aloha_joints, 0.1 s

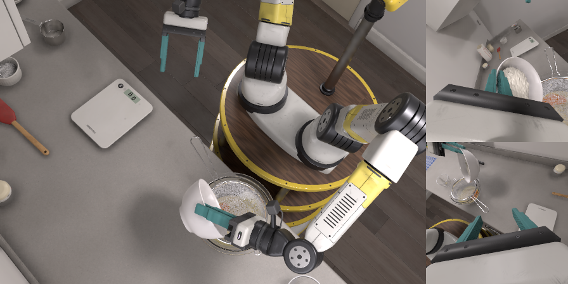R joints -30 -41 -37 126 -4 59 133, 368 -251 303, 50 41 -76, 64 -77 0, 80. L joints 28 16 15 108 63 70 8, 587 69 277, 26 -90 -34, -68 8 -73, 7. Camera 874 247 1308, -37 -25 -89, -71 69 10
[0.487, 0.284, 0.264, 1.888, 1.104, 1.213, 0.140, 0.06, -0.520, -0.720, -0.647, 2.193, -0.078, 1.037, 2.322, 0.73]

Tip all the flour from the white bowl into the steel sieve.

[0.536, 0.263, 0.268, 1.954, 1.173, 1.255, -0.020, 0.00, -0.519, -0.720, -0.646, 2.194, -0.078, 1.036, 2.323, 0.73]
